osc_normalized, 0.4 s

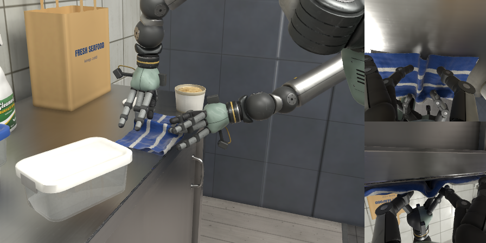R 405 423 28, 32 91 -27, -94 33 -1, 49, tips 0 -34 145, 23 102 129, 0 32 147, -23 102 129. L 461 493 36, 2 4 -100, 80 -60 -1, 49, tips 0 34 145, 23 -102 130, 0 -32 146, -23 -102 130. Camera -587 735 423, 89 -30 -35, -31 -95 3

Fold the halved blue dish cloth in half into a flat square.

[0.001, 0.002, -0.018, -0.016, 0.002, 0.013, 0.33, 0.000, 0.005, -0.001, 0.000, -0.001, 0.007, 0.000, -0.010, -0.001, 0.000, 0.007, -0.001, 0.007, 0.007, -0.018, -0.004, -0.010, 0.008, 0.41, 0.000, -0.023, 0.000, 0.000, 0.000, 0.000, 0.000, 0.027, 0.001, 0.000, 0.000, 0.000]
